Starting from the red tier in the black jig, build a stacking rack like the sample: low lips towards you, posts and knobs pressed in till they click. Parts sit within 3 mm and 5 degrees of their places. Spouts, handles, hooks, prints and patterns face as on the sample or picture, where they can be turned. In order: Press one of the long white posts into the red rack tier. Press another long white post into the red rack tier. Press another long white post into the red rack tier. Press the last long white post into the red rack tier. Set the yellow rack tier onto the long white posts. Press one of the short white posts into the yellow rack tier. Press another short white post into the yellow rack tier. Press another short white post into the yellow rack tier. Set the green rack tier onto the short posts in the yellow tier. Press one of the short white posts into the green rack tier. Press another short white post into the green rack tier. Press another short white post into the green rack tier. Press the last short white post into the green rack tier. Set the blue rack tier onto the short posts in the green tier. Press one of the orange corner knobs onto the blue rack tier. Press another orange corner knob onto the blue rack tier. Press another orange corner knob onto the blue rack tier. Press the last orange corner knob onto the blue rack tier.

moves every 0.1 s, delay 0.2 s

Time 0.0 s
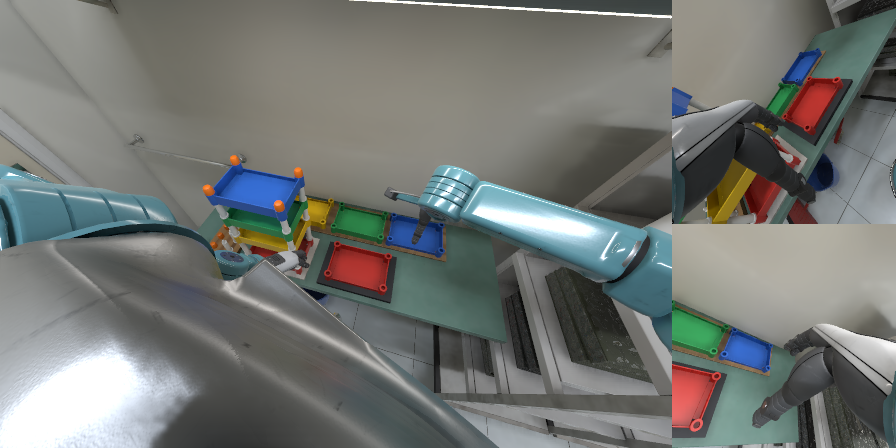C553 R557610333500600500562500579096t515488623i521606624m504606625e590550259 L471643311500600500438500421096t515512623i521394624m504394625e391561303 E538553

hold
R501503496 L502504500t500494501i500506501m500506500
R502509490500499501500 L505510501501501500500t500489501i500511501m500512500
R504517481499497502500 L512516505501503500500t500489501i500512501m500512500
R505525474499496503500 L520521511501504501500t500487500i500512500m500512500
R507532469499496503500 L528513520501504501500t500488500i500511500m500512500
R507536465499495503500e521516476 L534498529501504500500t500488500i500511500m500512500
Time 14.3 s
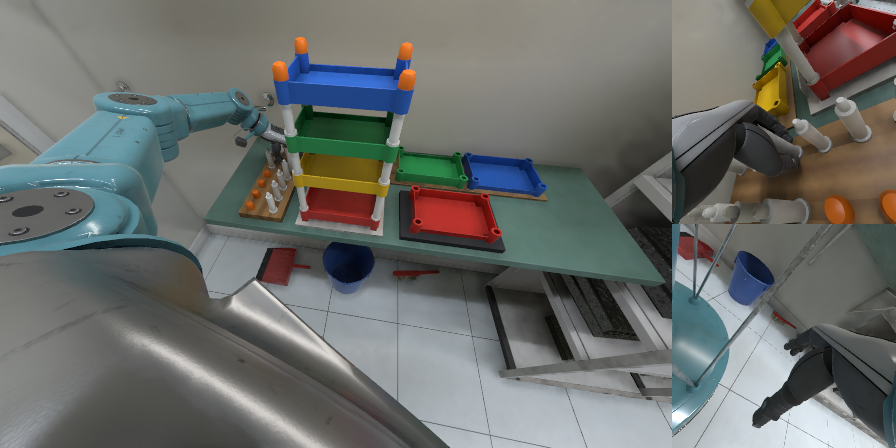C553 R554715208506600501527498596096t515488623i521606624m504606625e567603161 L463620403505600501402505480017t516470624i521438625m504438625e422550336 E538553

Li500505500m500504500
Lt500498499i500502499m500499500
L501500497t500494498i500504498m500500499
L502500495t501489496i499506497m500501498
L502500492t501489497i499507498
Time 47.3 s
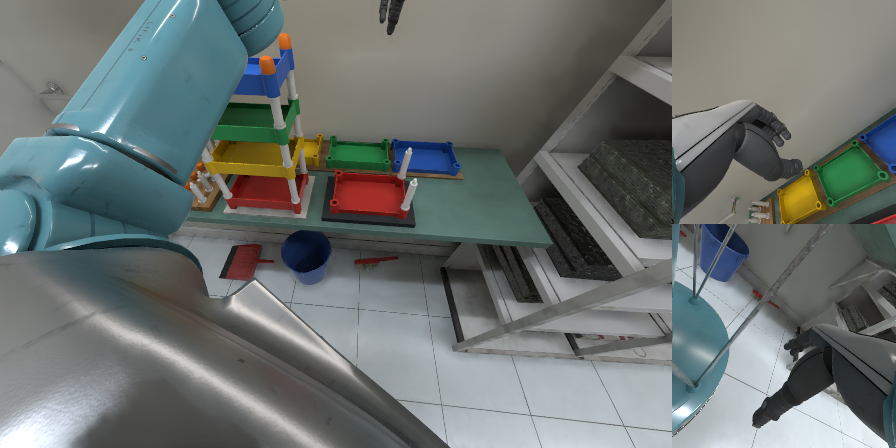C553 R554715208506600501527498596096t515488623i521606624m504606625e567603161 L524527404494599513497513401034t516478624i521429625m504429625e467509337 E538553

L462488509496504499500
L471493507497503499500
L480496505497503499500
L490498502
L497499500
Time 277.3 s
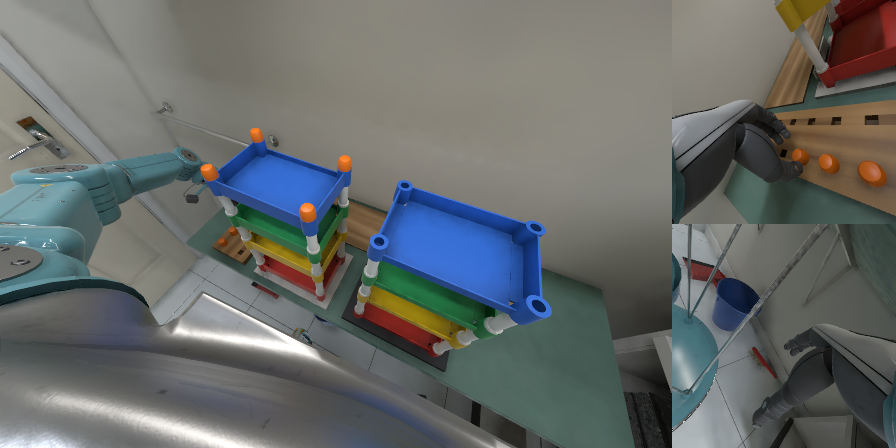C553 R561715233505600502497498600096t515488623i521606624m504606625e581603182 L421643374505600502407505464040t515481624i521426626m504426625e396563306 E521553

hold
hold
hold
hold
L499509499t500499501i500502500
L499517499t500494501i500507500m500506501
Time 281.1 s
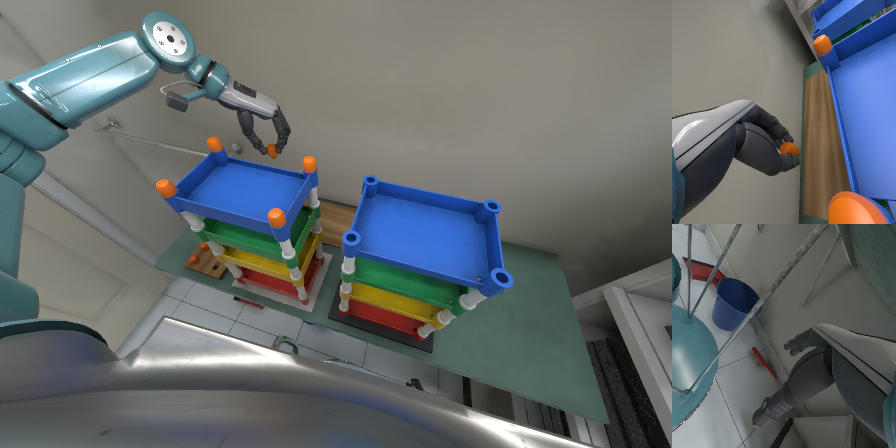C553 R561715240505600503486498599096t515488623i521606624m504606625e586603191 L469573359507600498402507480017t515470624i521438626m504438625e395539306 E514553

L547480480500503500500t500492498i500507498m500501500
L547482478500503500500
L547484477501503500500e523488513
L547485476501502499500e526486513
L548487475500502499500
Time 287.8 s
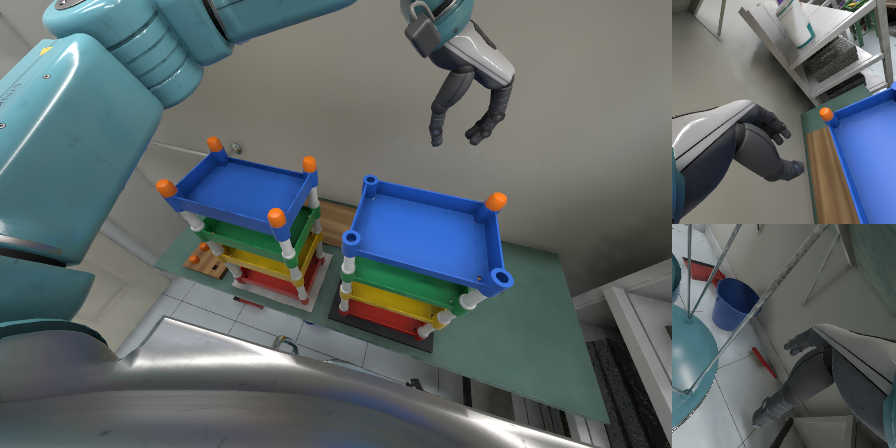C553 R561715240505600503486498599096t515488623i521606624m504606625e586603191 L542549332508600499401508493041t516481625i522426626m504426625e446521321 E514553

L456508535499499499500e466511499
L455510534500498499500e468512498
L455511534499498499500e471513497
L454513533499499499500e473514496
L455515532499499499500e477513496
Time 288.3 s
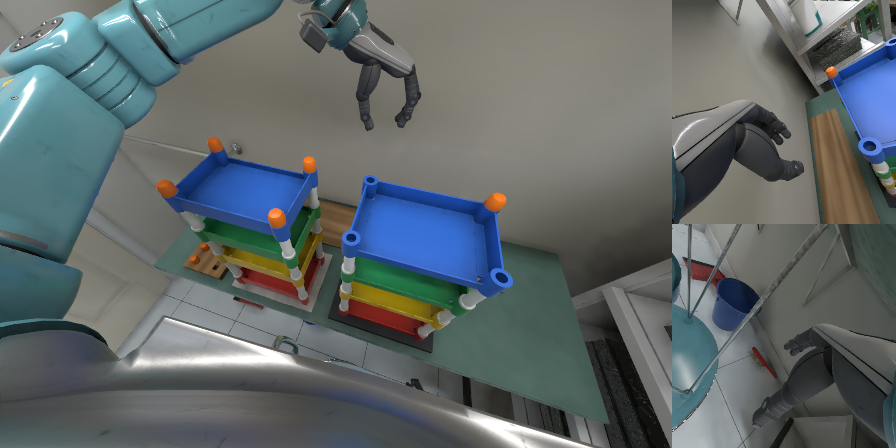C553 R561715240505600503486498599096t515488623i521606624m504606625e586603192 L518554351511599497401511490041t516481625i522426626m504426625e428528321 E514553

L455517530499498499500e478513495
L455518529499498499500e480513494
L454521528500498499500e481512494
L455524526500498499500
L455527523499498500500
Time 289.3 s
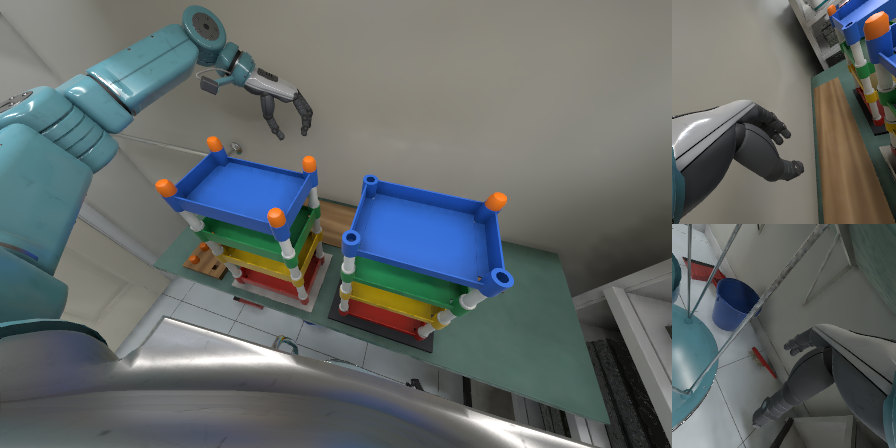C553 R561715240505600503486498599096t515488623i521606624m504606625e586603191 L470578377516599495403515483041t516481625i522426626m504426625e409543315 E514553

L459539506500497501500e490512492
L460539503500497500500e490513491
L460541499500496501500
L461542496501496501500
L462541492501496501500
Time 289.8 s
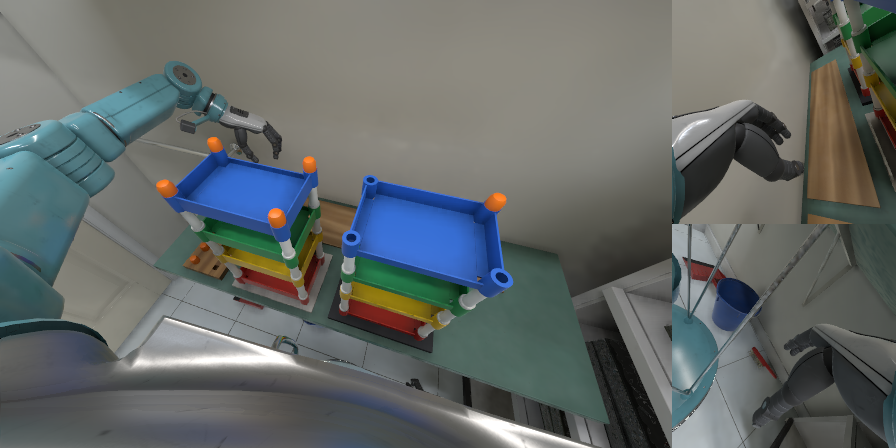C553 R561715240505600503486498599096t515488623i521606624m504606625e586603192 L448600380516599496404514477041t516481625i522426626m504426625e404551311 E514553

L462540489501496502500
L462539486500496502500
L461538482500496502500
L461535478501496503500
L461533475501496503500
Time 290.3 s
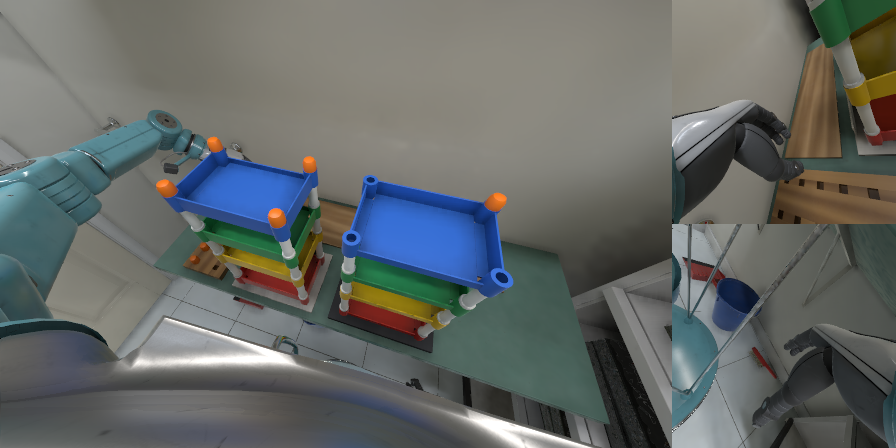C553 R561715240505600503486498599096t515488623i521606624m504606625e586603191 L429619375514599498405513471041t516481625i522426626m504426625e398558305 E514553

L461530472501496503500e478501476
L462529470501496504500
L467525471501496504500
L473522474501496503500
L481518481501497502500
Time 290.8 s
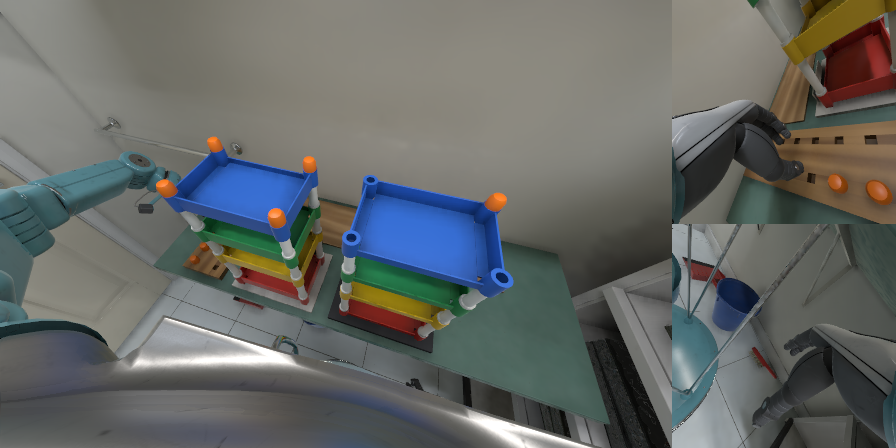C553 R561715240505600503486498599096t515488623i521606624m504606625e586603191 L409636361508600501407507464041t516481625i522426626m504426625e386560292 E514553

L488514488500499502500
L494508494
hold
hold
hold
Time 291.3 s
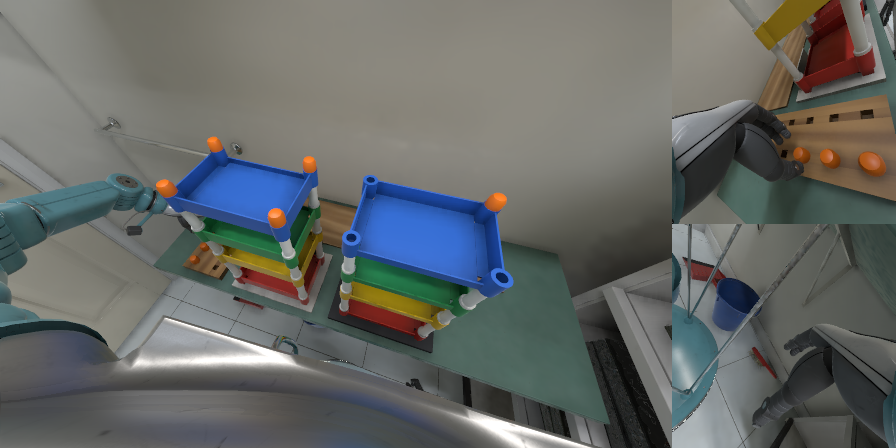C553 R561715240505600503486498599096t515488623i521606624m504606625e586603191 L401643353504600502408505461041t516481625i522426626m504426625e382561286 E514553

hold
L501509500t500497500i499504500m500503500
L502517499t500491500i499510500m500509500
L502519499t500488500i500514500m500512500
L501515500t499488500i500507500m500512500
L500508500t499495500i500506500m500506500
Lt500500499i500504499m500500499
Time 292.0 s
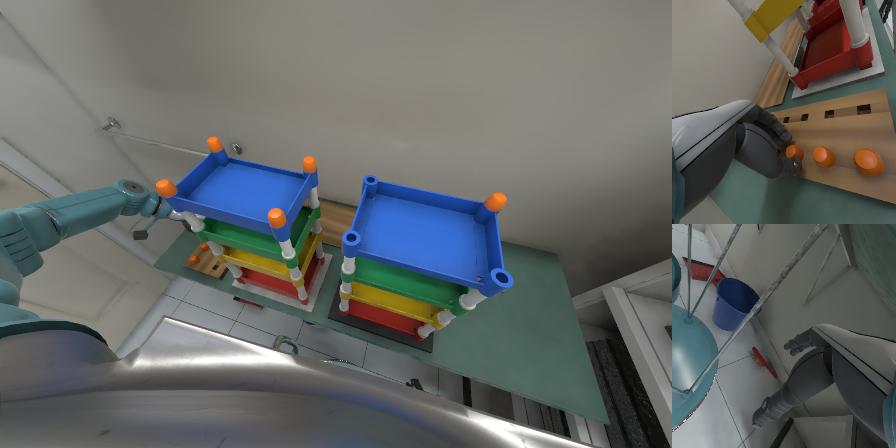C553 R561715240505600503486498599096t515488623i521606624m504606625e586603191 L401649353504600502408505461026t516474625i521434626m504433626e384564287 E514553

L500501500t501496498i500507498m500500499
Lt501491497i500508497m501501499
Lt501488497i499508497m501503499
hold
Lt502488497i499508497
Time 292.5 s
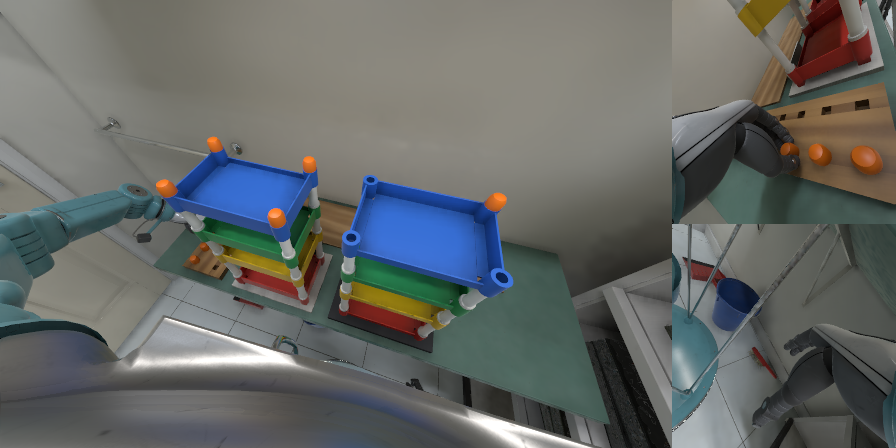C553 R561715240505600503486498599096t515488623i521606624m504606625e586603191 L401651353504600502408505461017t515471624i522439626m504438625e385566287 E514553

L500499500
L500491500
L501482501
L507474505500502499500
L515469509500505499500
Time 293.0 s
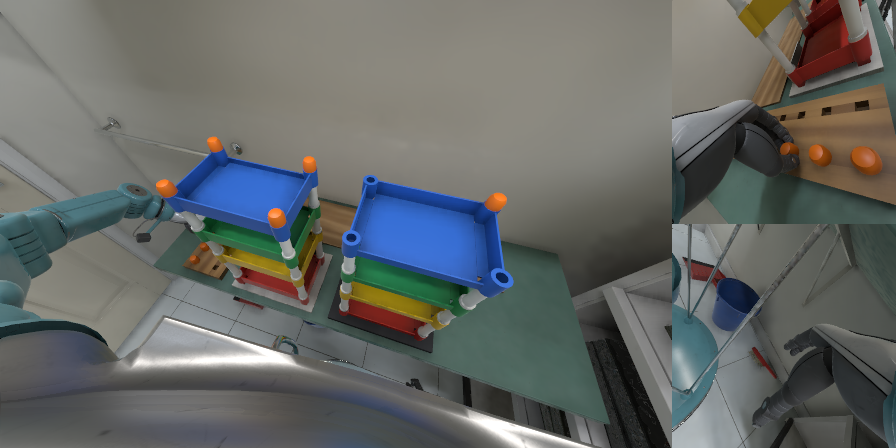C553 R561715240505600503486498599096t515488623i521606624m504606625e586603191 L401649353504600502408505461017t515470624i521439625m505438625e384565287 E514553

L524464513499507499500e500484508
L530460515499508500500
L534458515499509500500
L536459513499510499500
L537459512499509499500
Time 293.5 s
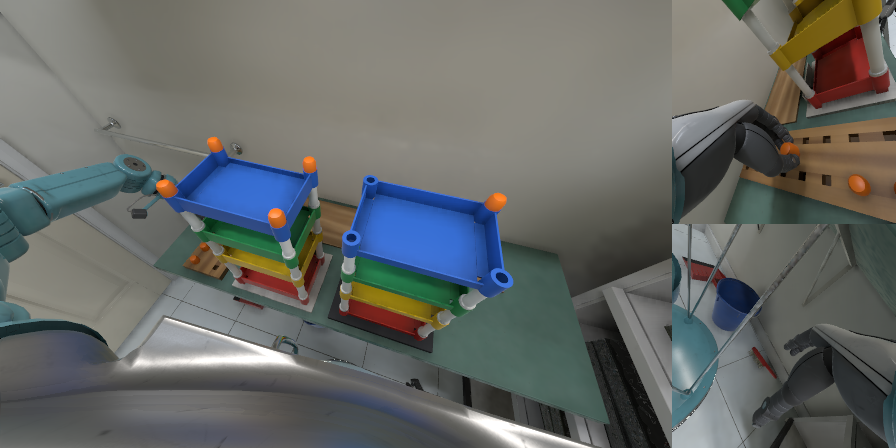C553 R561715240505600503486498599096t515488623i521606624m504606625e586603192 L413630359505600501404505471017t515470624i521439625m505439625e383556290 E514553

L537459510499509499500
L538460508499509499500
L539460507500508500500
L539460504500507500500e512488517
L539460501499507499500
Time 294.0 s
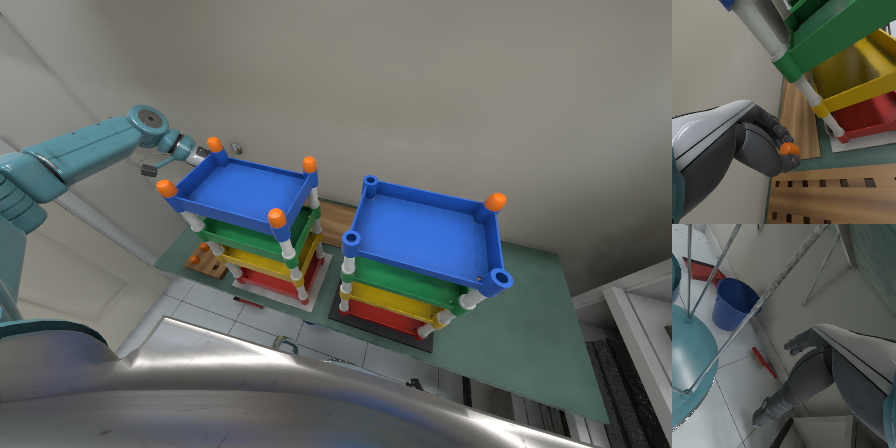C553 R561715240505600503486498599096t515488623i521606624m504606625e586603192 L431610364506600498401506486017t515470624i521439625m505439625e388553297 E514553

L540461499499507499500
L541462497500506500500
L541463493500506500500
L541464491500506499500
L542465488500505499500t503489497m500503499
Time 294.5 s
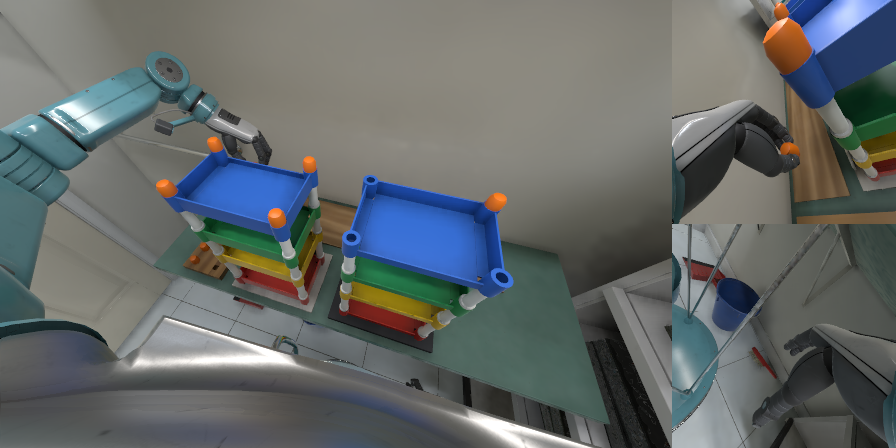C553 R561715240505600503486498599096t515488623i521606624m504606625e586603191 L452589364506600497400506499017t515470624i521439625m505439625e395547305 E514553

L542466486500505500500e517487513
L542468483499505500500e518485513
L543470481499505500500e519486512
L543473478500505500500
L543474475500505499500
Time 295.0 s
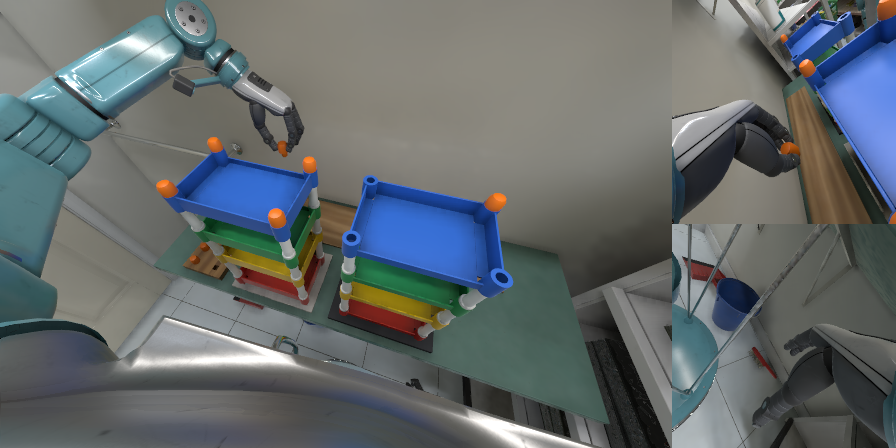C553 R561715240505600503486498599096t515488623i521606624m504606625e586603192 L474570357505600496401506509016t516470624i521439625m504439625e404541312 E514553

L542476472500505499500
L542479470500504500500
L541482468500504500500e521488508
L541485466500505499500e522487507
L540488463500505499500
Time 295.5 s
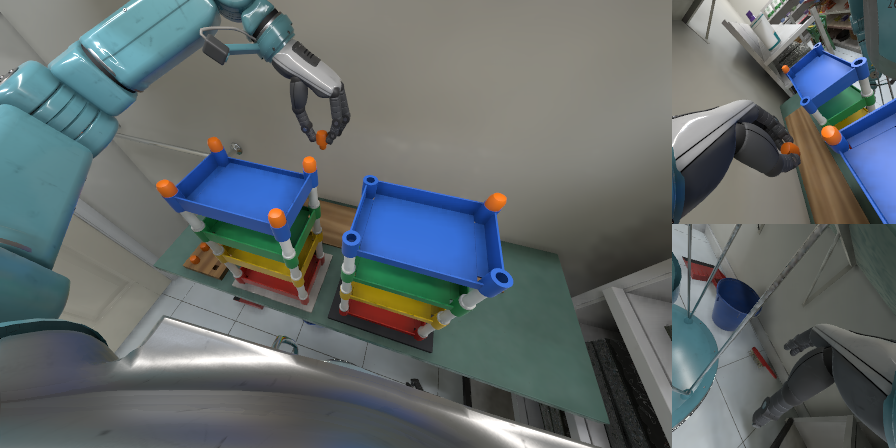C553 R561715240505600503486498599096t515488623i521606624m504606625e586603191 L499556342505600496402505518016t516470624i521439625m504439625e417534319 E514553

L540491461501505500500
L539495460500505500500
L538496460500504500500
L536497458500504499500
L536499457501505499500e530490502
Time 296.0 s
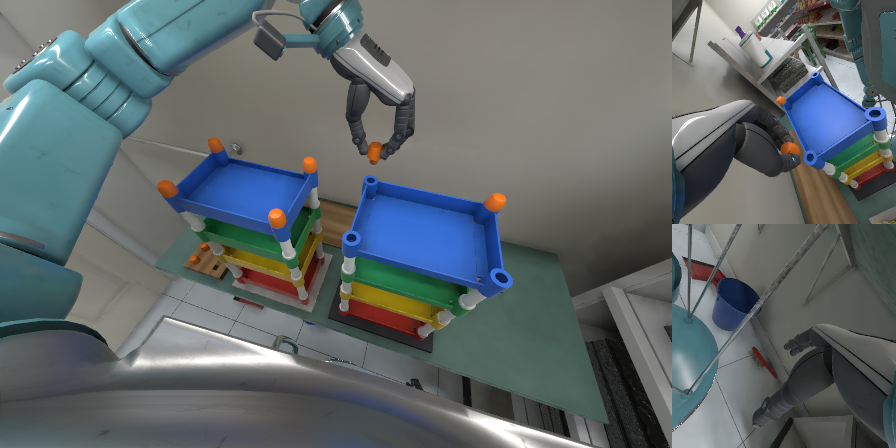C553 R561715240505600503486498599096t515488623i521606624m504606625e586603192 L520551321504600496404505527016t516470624i521439625m504439625e432529322 E514553

L535501457501505499500
L535503456500505500500
L534505456500505500500
L533507457500504500500
L529508460500504499500
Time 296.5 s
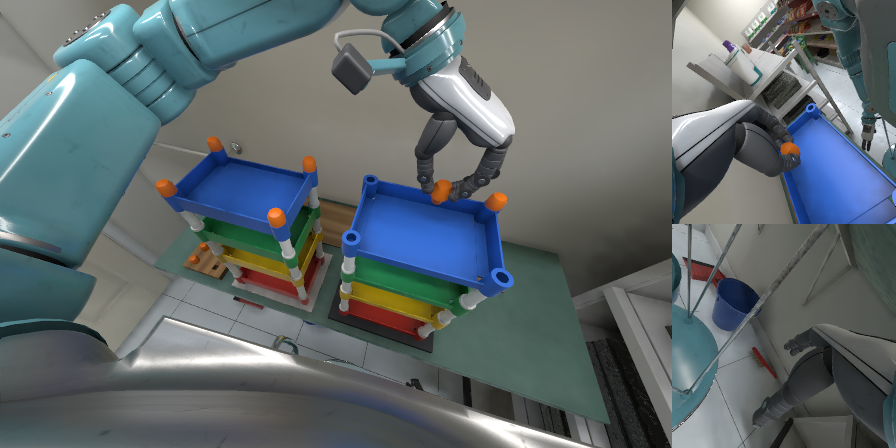C553 R561715240505600503486498599096t515488623i521606624m504606625e586603191 L539551298504600497407505535016t516470624i521439625m504439625e451525322 E514553

L524509466500503499500e528495493
L517509475500502499500
L511509484500502499500
L505506492500501500500t500489497i500508498
hold
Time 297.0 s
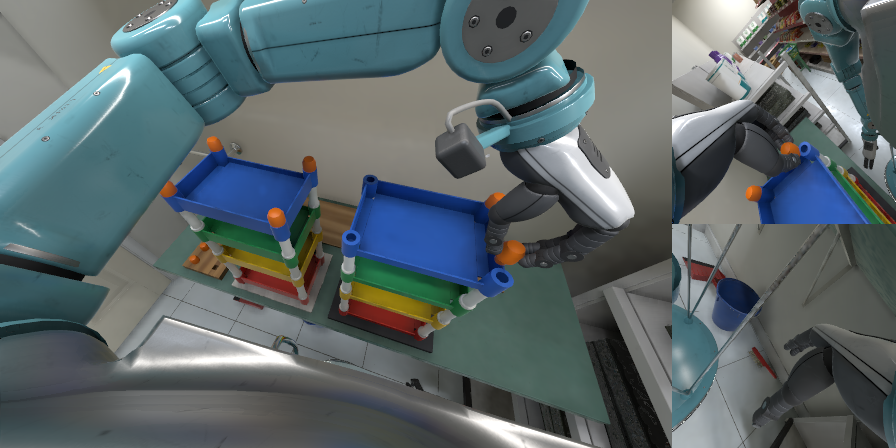C553 R561715240505600503486498599096t515488623i521606624m504606625e586603191 L552556280504600497409505541016t516470624i521439625m504439625e464523319 E514553

L500500501
hold
hold
L500501499500500501500
L500502499499500502500
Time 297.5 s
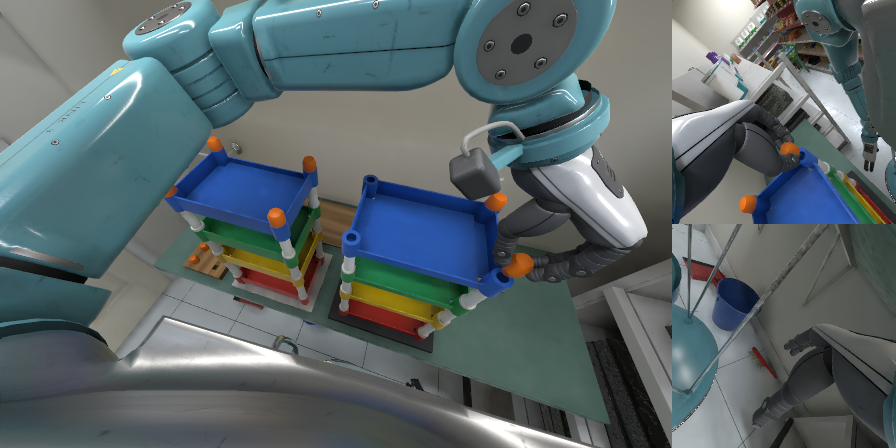C553 R561715240505600503486498599096t515488623i521606624m504606625e586603191 L553557279504600497409505541016t516470624i522439626m504439625e465523319 E514553

L500503499499500502500t502489497m500504498
L500503500
L500504500
L500505500
L500505500
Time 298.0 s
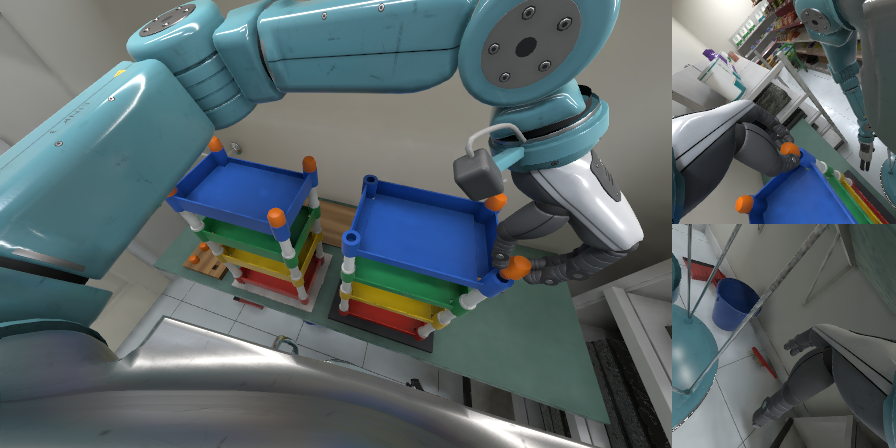C553 R561715240505600503486498599096t515488623i521606624m504606625e586603191 L553558279501600496409503541016t516470624i522439626m504439624e466524318 E514553

L500504500
hold
hold
hold
L500503500500500501500t500494499i499504499m500501499
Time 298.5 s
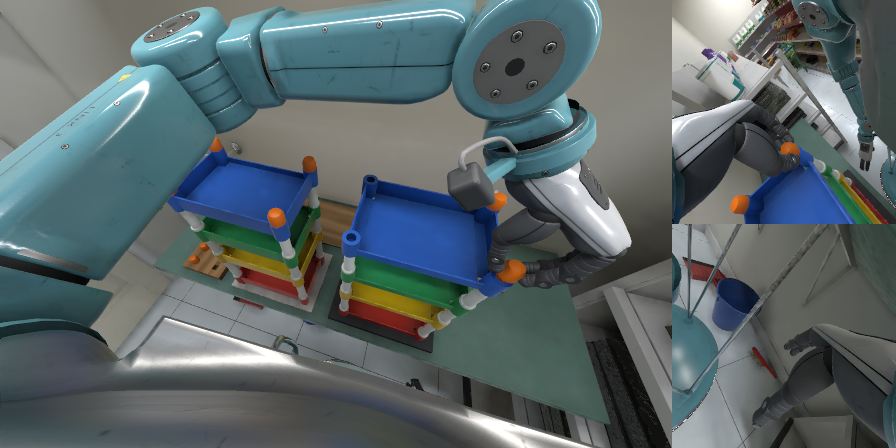C553 R561715240505600503486498599096t515488623i521606624m504606625e586603191 L553560279502600496409503541016t516470624i522439626m504439624e466525319 E514553

L500506499t500501500i500501500m500501500
L500505499i500499500m500499500
Lt500501500i500498500m500498500
L499499500t500501500i500497500m500497500
L500496500t500502500i500497500m500497500
L503487499501500498500t500508500i500490500m500491501
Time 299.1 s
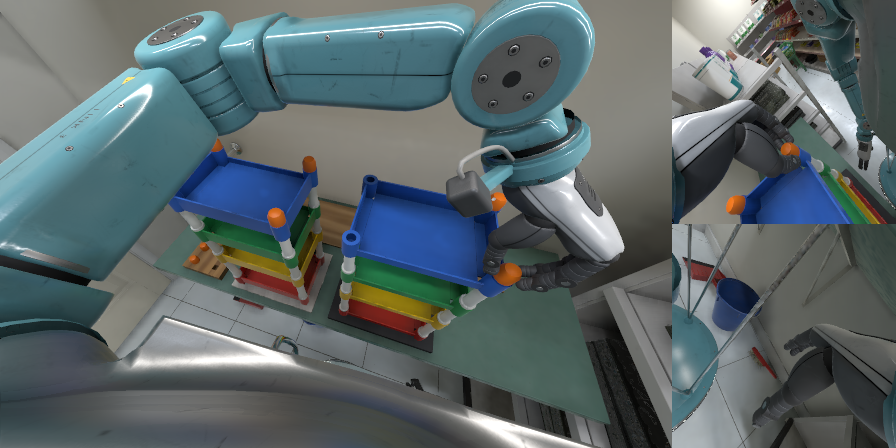C553 R561715240505600503486498599096t515488623i521606624m504606625e586603191 L553562278501600496409502541020t516472624i522437626m504438624e466525319 E514553

L507481497502500497500t500508500i500490500m500490501
L512484495
L516492494500500499500t499503500i499497499m500496500e514487492
L513500495500500499500e508487494
L505505498m500499500e500492498
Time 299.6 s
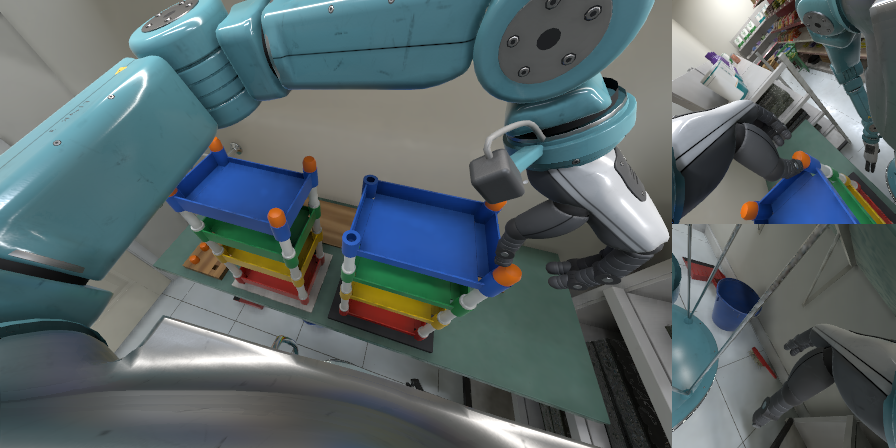C553 R561715240505600503486498599096t515488623i521606624m504606625e586603191 L556555277503600498409504541038t516480624i522427626m504427625e468522317 E514553

L500510500
L499512501
L499513501
L499515501
L500516501
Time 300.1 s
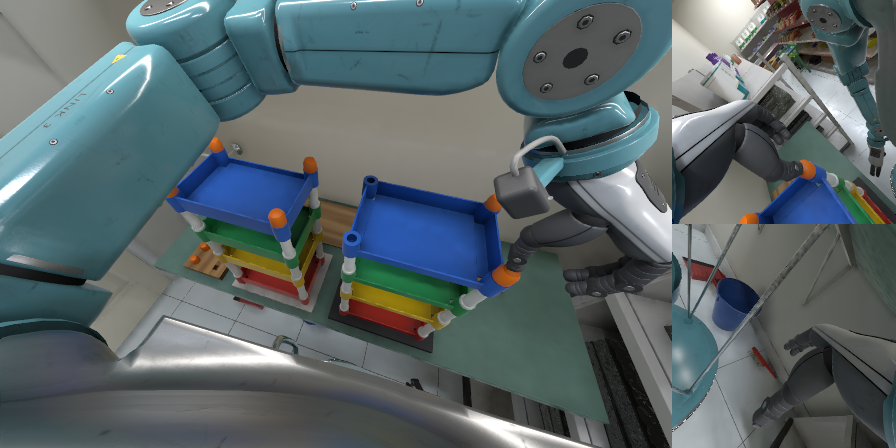C553 R561715240505600503486498599096t515488623i521606624m504606625e586603192 L559557276505600498409505541040t515480624i521426625m504426625e470520316 E514553

Lt501501501
Lt502502501
hold
L500512501t502502502
L501500501t502502502
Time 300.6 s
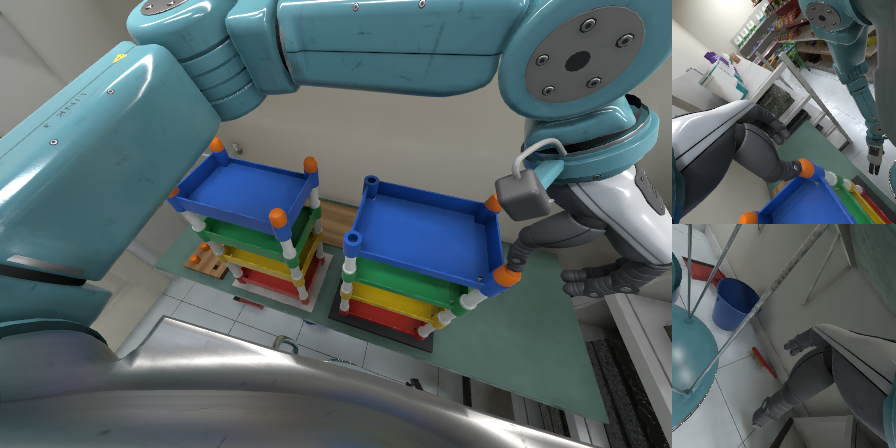C553 R561715240505600503486498599096t515488623i521606624m504606625e586604192 L559558276503600499409504541039t514480623i521426625m504426625e471519316 E514553

L501485503e495490499
L494476510t502502501e487487501
L484475520499500498500t500500499e479492505
L474483532499499498500t499499499
L468489540499498499500
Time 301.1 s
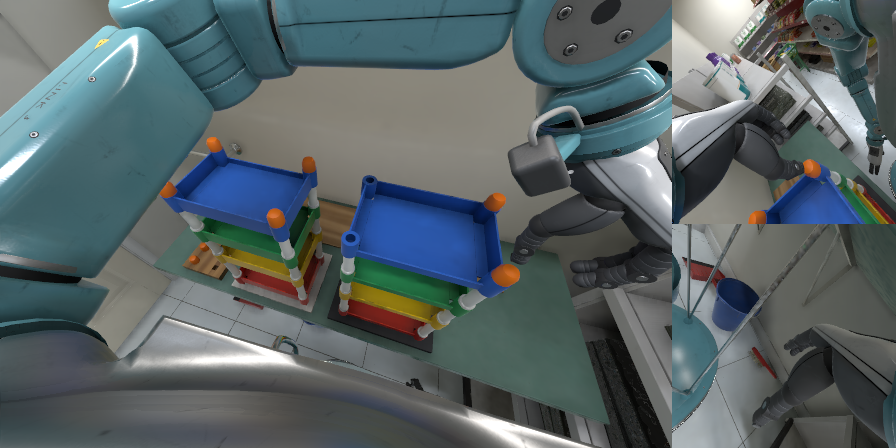C553 R561715240505600503486498599096t515488623i521606624m504606625e586603191 L557551279504600498409504541041t516482625i521426625m504426625e466515316 E514553

L465494543
L464497543499499500500
L463500543499498499500e460511506
L463502543499498499500
L462504542499498500500
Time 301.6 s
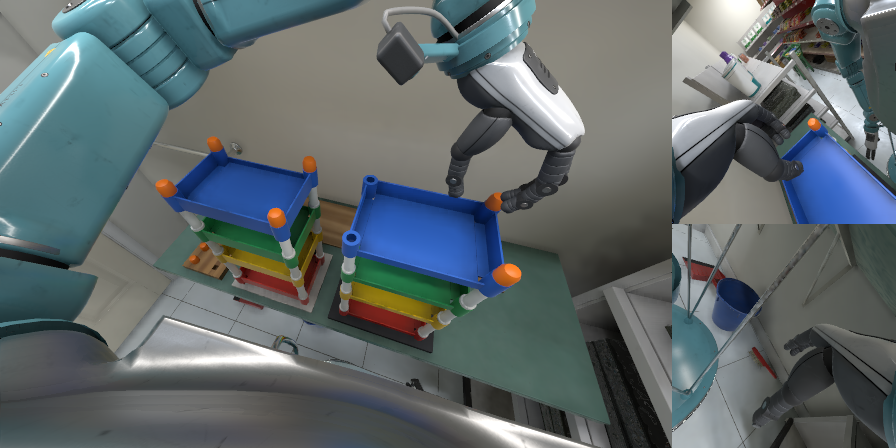C553 R561715240505600503486498599096t515488623i521606624m504606625e586603191 L540546300506600496408507539040t515481624i521426625m504426625e445521321 E514553

L463506541499498500500
L463508540499498500500
L462509540499498500500
L461510539499498500500e472510495
L461512538499498499500e473509494
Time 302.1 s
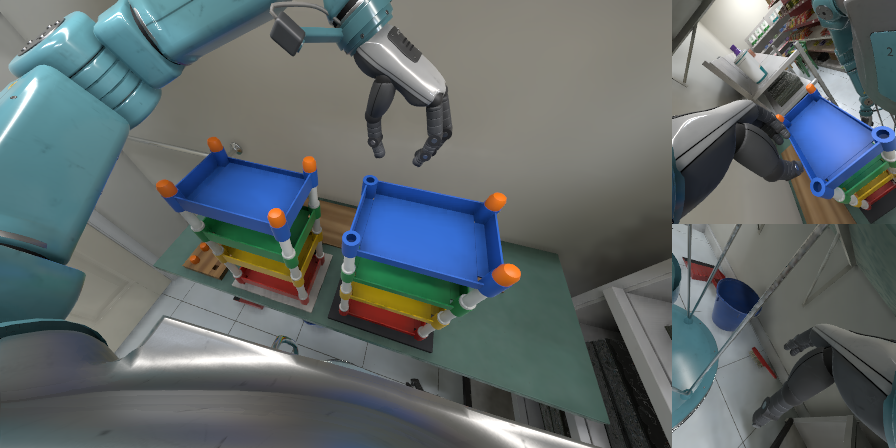C553 R561715240505600503486498599096t515488623i521606624m504606625e586603191 L522549320508600495407509535040t515481624i521426625m504426625e431528322 E514553

L460514537500498499500
L460517536500497500500
L460519534499497500500
L460522532499497500500
L459525529500497500500e483509493
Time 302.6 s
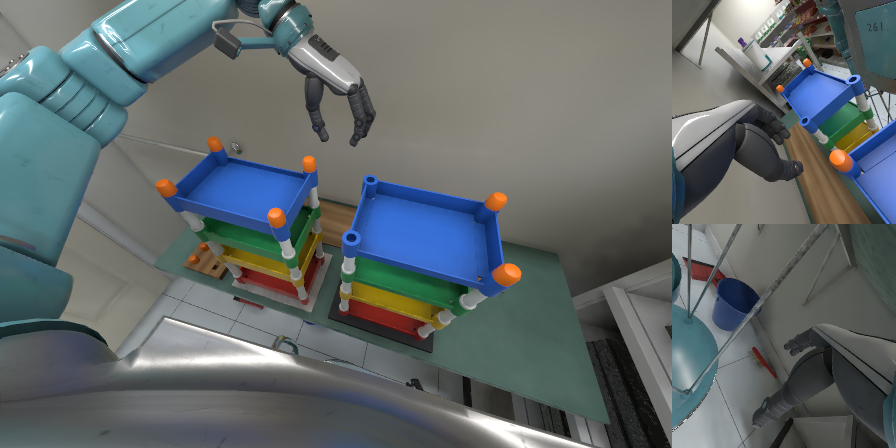C553 R561715240505600503486498599096t515488623i521606624m504606625e586603191 L498557342510599494405511531040t515481624i521426625m504426625e416535318 E514553

L459527527500497500500
L459529524500496500500
L460532522500496500500
L460534519500496500500
L460535517500496501500
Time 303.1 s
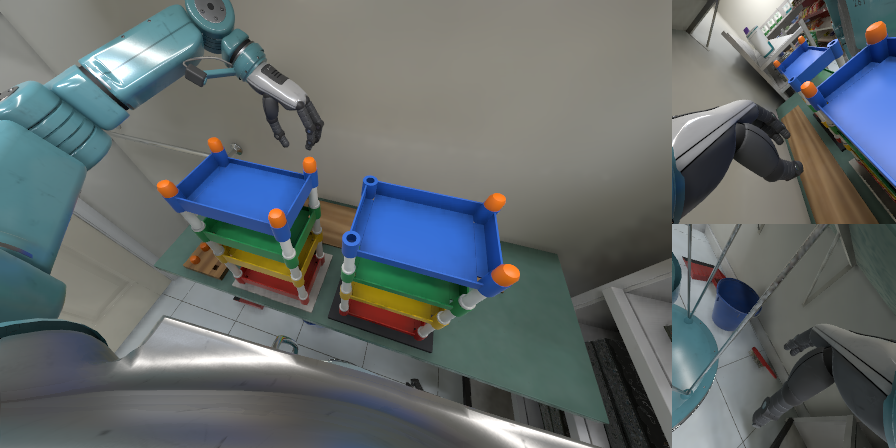C553 R561715240505600503486498599096t515488623i521606624m504606625e586603192 L476571357511599493404513525040t515481624i521426625m504426625e407542314 E514553

L460536514500496501500
L460537511500496500500e488510491
L461539508500496500500e488509490
L461540505501495501500
L462540502501495501500
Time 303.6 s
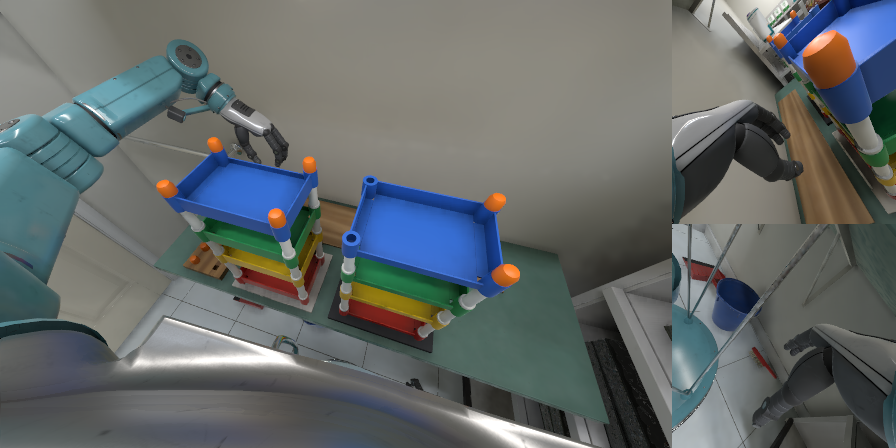C553 R561715240505600503486498599096t515488623i521606624m504606625e586603192 L457588364512599493403513518040t515481624i521426625m504426625e402548310 E514553

L461540499501495501500
L461540496500495501500
L461540494500494501500
L461539490501494501500
L461537486501494502500
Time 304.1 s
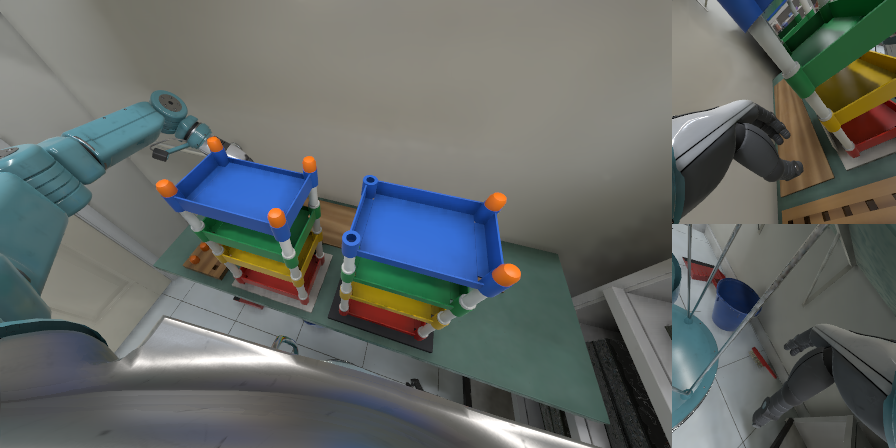C553 R561715240505600503486498599096t515488623i521606624m504606625e586603191 L434612364511599495401512508040t515481624i521426625m504426625e395556303 E514553

L461534482501493502500
L461532479501492502500
L460530474501492502500e479499476
L462527472501493503500
L466523472501493503500
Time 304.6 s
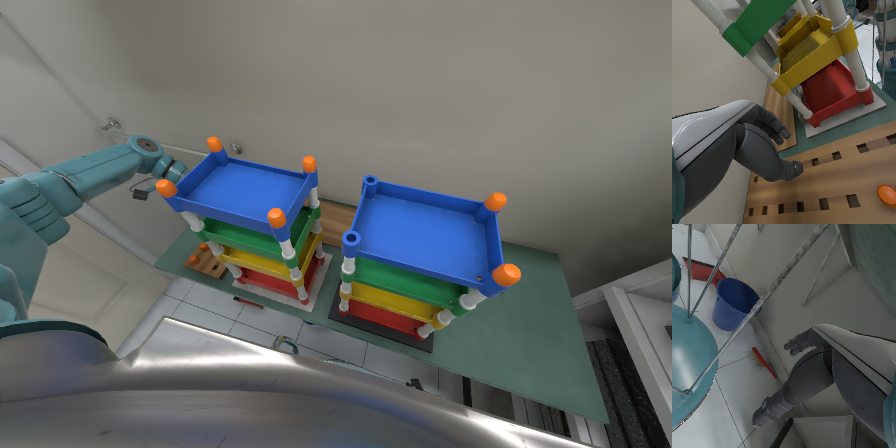C553 R561715240505600503486498599096t515488623i521606624m504606625e586603191 L413631356509600498401509495040t515481624i521426625m504426625e386559293 E514553

L473519474501494502500
L481516480501495502500
L488513487
L494507494
hold
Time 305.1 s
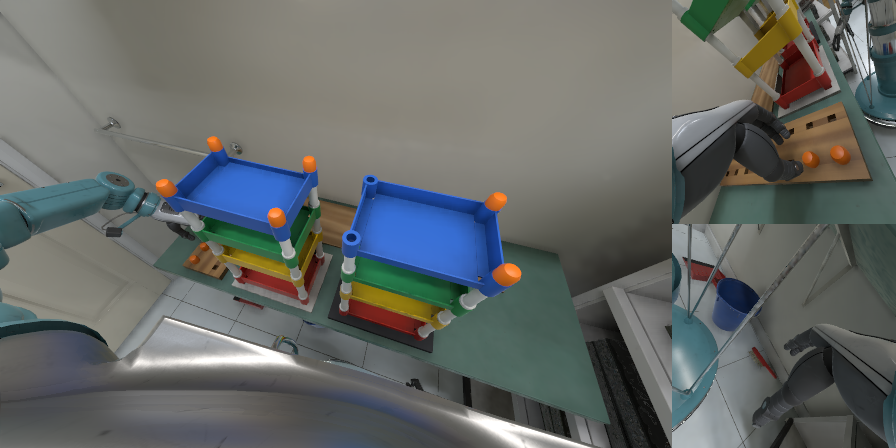C553 R561715240505600503486498599096t515488623i521606624m504606625e586603191 L398642343505600501401505485040t515481624i521426625m504426625e379558283 E514553

hold
hold
hold
L501509499t500494500i500504500m500506500
L502518499t500489500i500510500m500511500
L501519499t500488500i500511500m500512500
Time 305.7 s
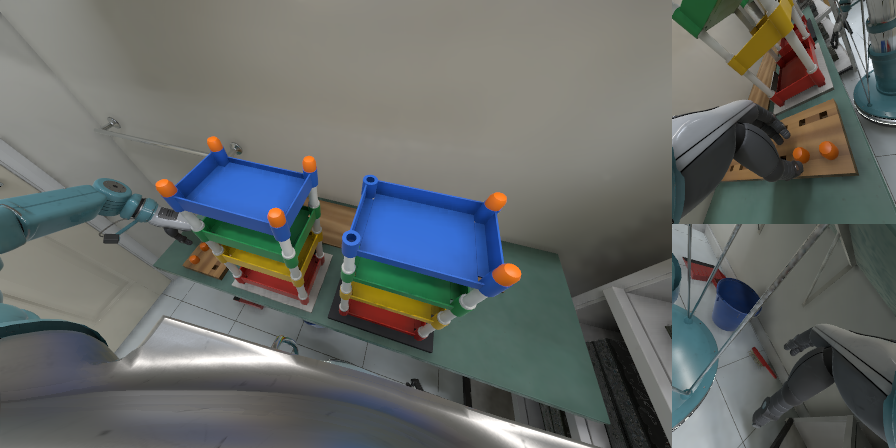C553 R561715240505600503486498599096t515488623i521606624m504606625e586603191 L397643342505600501401505485040t515481624i521426625m504426625e379558283 E514553

L501515500t500490500i500510500m500505500
L500508500t500496500i500504500m500505500
Lt500499499i500500499m500501499
Lt500495498i500502499m500503499
Lt501490496i500505498m500503498
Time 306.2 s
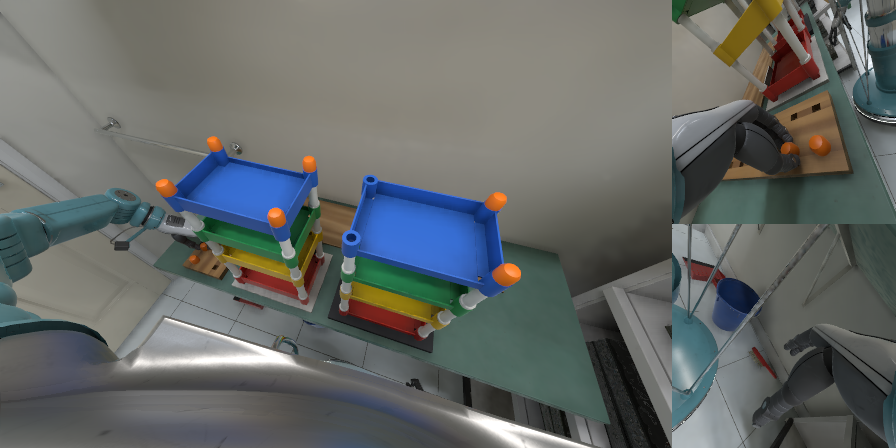C553 R561715240505600503486498599096t515488623i521606624m504606625e586603191 L397650342505600501401505485019t515471625i521436625m504437625e382563285 E514553

L500501500t501489497i500506499
Li499507498m500504498
Lm500504499
L500499500t500492498i499505499
L500492500t500493498i500504499m500502499
L501483502
L507477509500501500500
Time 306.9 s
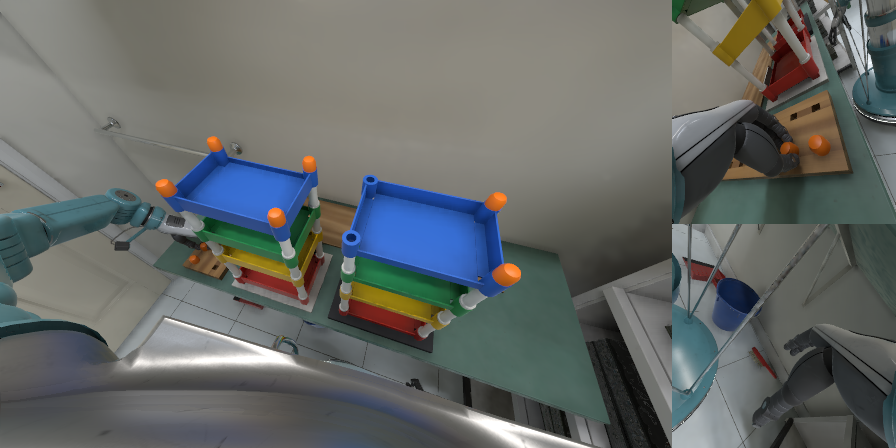C553 R561715240505600503486498599096t515488623i521606624m504606625e586603191 L398650341505600501401505485017t515469624i521437625m504438625e382562285 E514553

L515475517499504500500
L524473524499506499500
L531471528499507499500
L535469527499508499500e516495524
L537468525499508500500
